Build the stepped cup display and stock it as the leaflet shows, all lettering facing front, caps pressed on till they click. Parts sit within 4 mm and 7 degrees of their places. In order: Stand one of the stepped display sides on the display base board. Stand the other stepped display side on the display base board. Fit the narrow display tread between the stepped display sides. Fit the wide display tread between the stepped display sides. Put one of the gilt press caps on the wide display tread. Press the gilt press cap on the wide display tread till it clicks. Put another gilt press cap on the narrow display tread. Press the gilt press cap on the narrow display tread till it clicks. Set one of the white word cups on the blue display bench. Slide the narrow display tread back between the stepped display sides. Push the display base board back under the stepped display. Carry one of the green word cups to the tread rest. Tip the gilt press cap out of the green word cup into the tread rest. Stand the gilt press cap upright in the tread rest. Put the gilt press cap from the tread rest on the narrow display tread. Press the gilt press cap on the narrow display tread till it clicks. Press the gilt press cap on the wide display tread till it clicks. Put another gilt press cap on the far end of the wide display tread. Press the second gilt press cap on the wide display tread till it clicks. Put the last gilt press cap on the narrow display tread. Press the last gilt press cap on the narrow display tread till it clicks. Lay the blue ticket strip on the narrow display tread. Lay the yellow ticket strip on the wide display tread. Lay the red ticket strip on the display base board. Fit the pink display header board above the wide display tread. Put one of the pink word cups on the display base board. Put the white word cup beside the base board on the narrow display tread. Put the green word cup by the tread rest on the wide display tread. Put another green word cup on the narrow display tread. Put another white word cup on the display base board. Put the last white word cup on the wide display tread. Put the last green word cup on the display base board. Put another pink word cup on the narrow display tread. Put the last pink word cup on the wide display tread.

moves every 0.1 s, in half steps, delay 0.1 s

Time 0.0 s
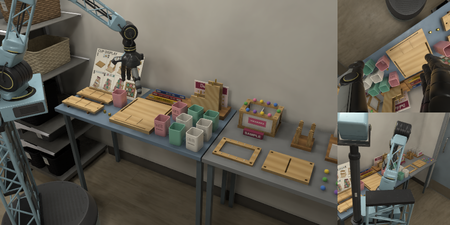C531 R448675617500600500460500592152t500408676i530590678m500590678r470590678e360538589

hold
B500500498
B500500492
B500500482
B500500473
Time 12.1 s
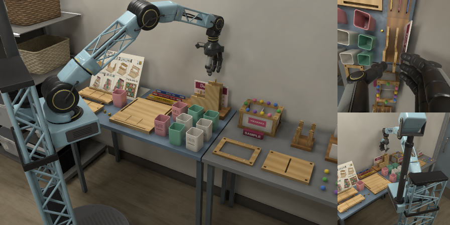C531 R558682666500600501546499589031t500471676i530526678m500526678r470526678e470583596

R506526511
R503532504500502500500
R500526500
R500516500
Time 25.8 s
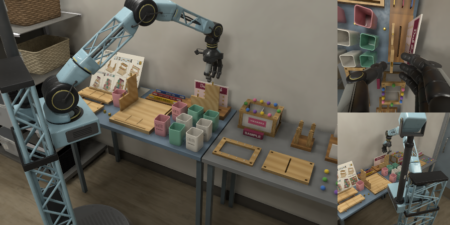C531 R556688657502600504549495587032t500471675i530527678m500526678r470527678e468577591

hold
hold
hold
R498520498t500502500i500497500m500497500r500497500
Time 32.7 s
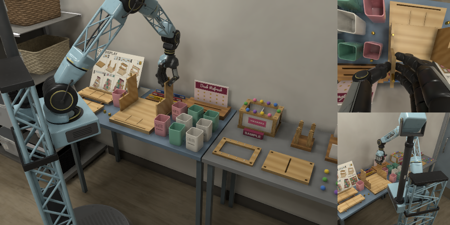C531 R492697661490599498414492550004t500483675i530511677m500510677r470510677e457560581

hold
R500508500
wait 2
R500498500
R500490500
R500486500
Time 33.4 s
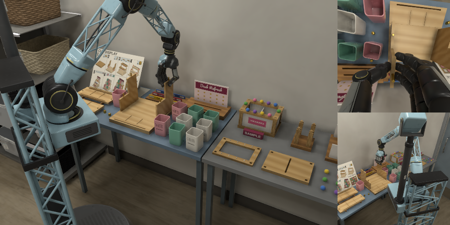C531 R492697661490599498414492550004t500483675i530511677m500510677r470509677e456559581

R500486500t500521491i500485494
hold
hold
R500502500
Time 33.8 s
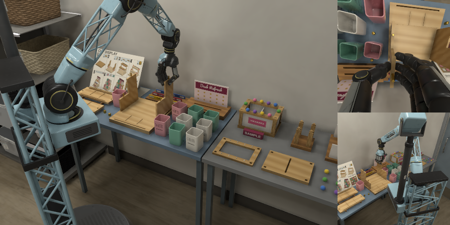C531 R492695661490599498414492550004t500483675i530510678m500510677r470509677e456559580

hold
hold
hold
R500504498
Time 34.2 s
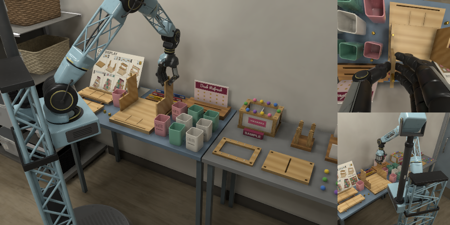C531 R492696661490599498414492550004t500483675i530510678m500510677r470509677e456559580

R500508498
R500508498
R500506498
R500508498
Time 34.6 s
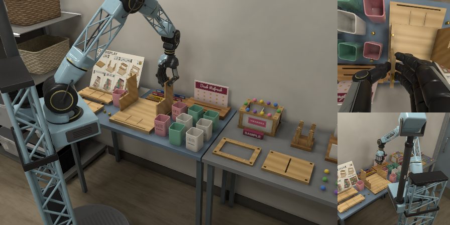C531 R492697661490599498414492550004t500483675i530510678m500510677r470509677e457559581

R500510500
R502510500
hold
hold
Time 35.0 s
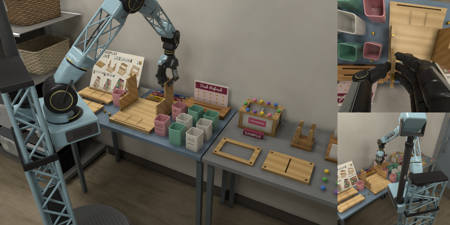C531 R492698660490599498414492550004t500483675i530510678m500510677r470509677e457559581

hold
R500500502
R500492502
R500488500
R500486500
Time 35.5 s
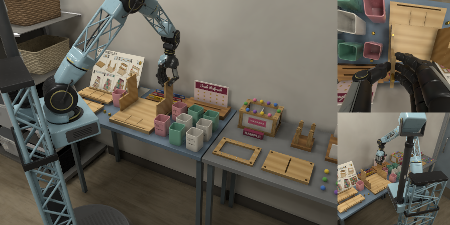C531 R492697661490599498414492550004t500482675i530510678m500510677r470509677e457559581

R500492500
R500500500
Ri500485492r500488495
R500502500
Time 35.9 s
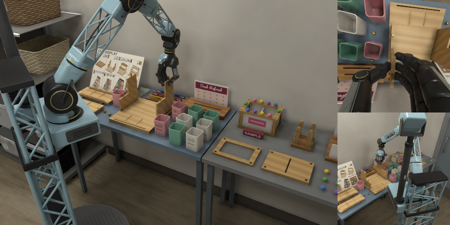C531 R492696661490599498414492550004t500482675i530510678m500510677r470509677e456559580

R500500500
hold
hold
hold
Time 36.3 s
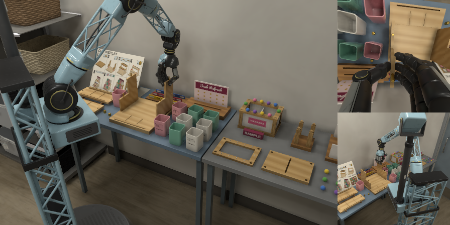C531 R492696661490599498414492550004t500482675i530510677m500510677r470510677e456559580

hold
R502500502
R506500501
R506502501
R502506500
R498508500
